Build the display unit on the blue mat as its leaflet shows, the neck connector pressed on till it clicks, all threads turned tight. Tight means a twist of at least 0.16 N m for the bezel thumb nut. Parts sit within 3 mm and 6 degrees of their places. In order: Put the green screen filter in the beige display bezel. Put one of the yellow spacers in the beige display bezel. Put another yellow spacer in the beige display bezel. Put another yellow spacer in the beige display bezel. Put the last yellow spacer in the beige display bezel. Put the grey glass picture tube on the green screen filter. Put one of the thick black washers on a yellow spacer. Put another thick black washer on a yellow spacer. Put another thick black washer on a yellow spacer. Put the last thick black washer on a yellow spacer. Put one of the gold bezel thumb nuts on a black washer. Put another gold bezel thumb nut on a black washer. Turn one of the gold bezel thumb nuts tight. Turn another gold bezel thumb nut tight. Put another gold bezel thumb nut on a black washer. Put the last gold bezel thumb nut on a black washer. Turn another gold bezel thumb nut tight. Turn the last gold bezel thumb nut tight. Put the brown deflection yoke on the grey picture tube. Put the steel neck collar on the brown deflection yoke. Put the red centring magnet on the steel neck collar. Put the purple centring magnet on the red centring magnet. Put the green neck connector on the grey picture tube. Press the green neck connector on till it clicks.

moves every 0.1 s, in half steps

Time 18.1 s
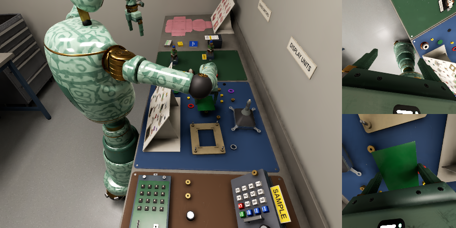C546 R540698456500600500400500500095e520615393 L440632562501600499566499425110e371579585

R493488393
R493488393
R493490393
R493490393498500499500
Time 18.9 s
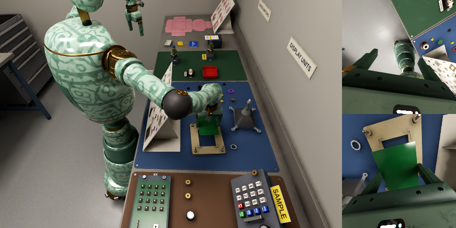C546 R537696412500600499400500500095e499606361 L440632561501600499566499425110e371579585

R498522468
R499520490
R500512500
hold
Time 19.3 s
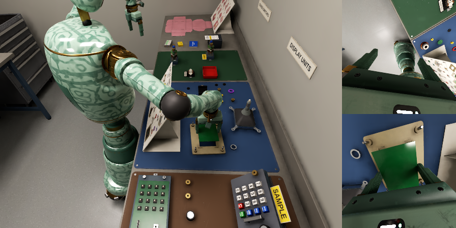C546 R537700408500600499400500500095e499606361 L440632562501600499566499425110e371579585

hold
hold
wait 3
R497500501500502500500
R497504501
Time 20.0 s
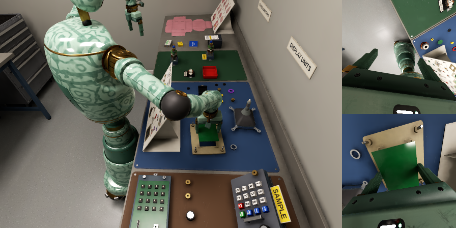C546 R536700408500600499400500501095e499606361 L440632561501600500566499425110e371579585

R497508501
R498510499
R500510500
R500510500
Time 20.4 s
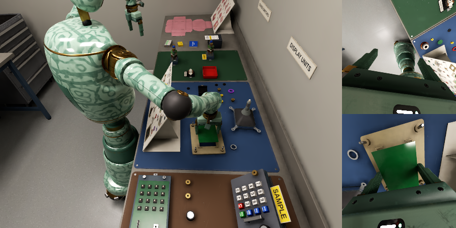C546 R536702408500600499400500501095e499607362 L440632561501600500566499425110e371579585

R498510499
R498510499
R500510500
R500510500
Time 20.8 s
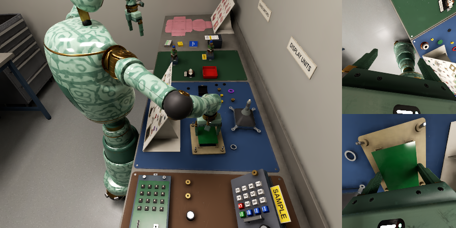C546 R536705408500600499400500501095e500608362 L440632561501600500566499425110e371579585

R500510500
R500510500
R498510499
R498510499
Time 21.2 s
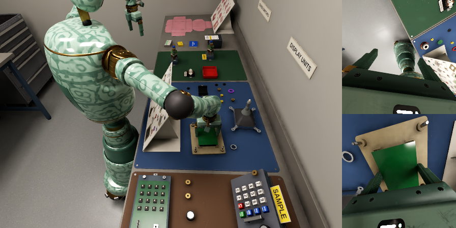C546 R536707408500600499400500501095e501608363 L440632562501600500566499425110e371579585

R500510500
R500510500
R500510500
R500510500
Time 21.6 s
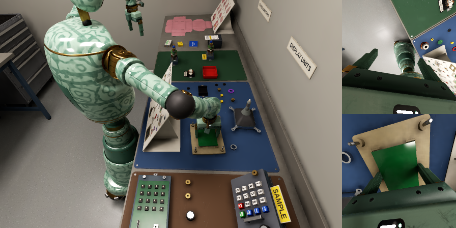C546 R536710408500600499400500501095e502609364 L440632562501600500566499425110e371579585

R498510499
R498508499
R500504500
hold
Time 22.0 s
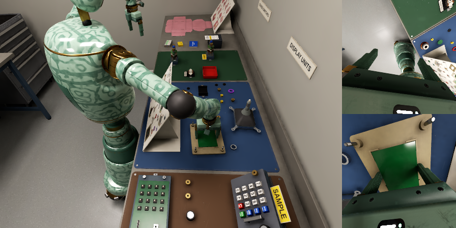C546 R536712408500600499400500501095e503610365 L440632561501600500566499425110e371579585

hold
R498500499502500501510
hold
hold
hold
